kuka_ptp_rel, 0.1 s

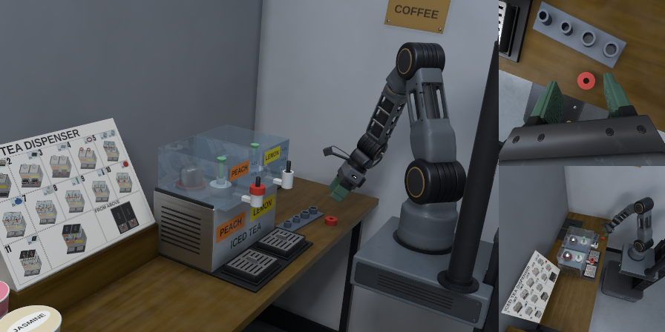R joints 43 22 132 63 33 -128, 385 -177 110, 44 25 -86, 49 -87 -1, 58. Torso joints 468. Base. Camera -188 1323 733, 49 -81 -33, -85 -53 6

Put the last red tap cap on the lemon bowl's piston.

PTP_REL {A1 0.00, A2 2.25, A3 -0.39, A4 3.03, A5 -0.61, A6 -3.50}
